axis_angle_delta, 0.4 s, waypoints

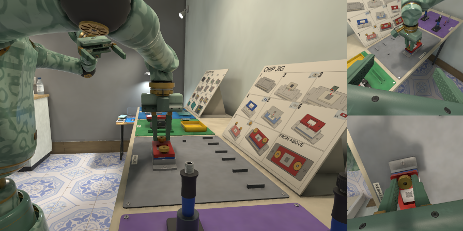R 495 -263 51, 0 0 -100, 95 -30 0, 25. L 400 -8 280, 38 -78 -50, -93 -31 -21, 110. Camera 266 -801 220, 44 88 -18, 90 -44 2

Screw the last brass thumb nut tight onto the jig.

right position: -0.1 -0.1 0.0; rotation: 0.00 0.00 -1.00 52.2; gripper: 1.8
left position: -0.1 0.0 0.0; rotation: -0.07 -0.98 0.16 0.1
